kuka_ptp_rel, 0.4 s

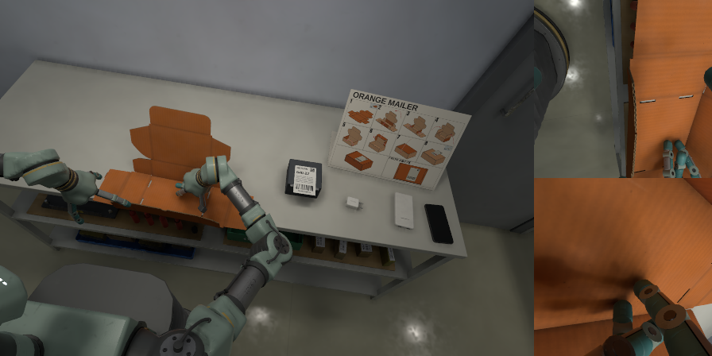R joints 57 27 -56 89 -130 91 119, 555 -43 818, 9 54 -84, 8 83 55, 28, tips 0 34 130, 13 13 155, -13 7 155. L joints 97 47 -94 130 -125 94 84, 427 158 917, 20 -14 -97, 87 47 12, 142, tips 0 81 147, 71 -40 146, -70 -41 147. Torso joints 302. Base. Camera 46 -313 1754, 55 0 -84, 13 -99 9

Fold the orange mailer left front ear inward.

R: PTP_REL {A1 0.01, A2 -0.04, A3 -0.01, A4 -0.16, A5 0.05, A6 -0.02, A7 -0.10}
R: GRIP(29.1)
R: SET_middle({middle_x -1.9, middle_y -0.2, middle_z 1.5})
L: PTP_REL {A1 2.88, A2 6.06, A3 -5.86, A4 -3.27, A5 2.58, A6 4.95, A7 -13.41}
L: SET_middle({middle_x -0.9, middle_y -0.2, middle_z -0.1})
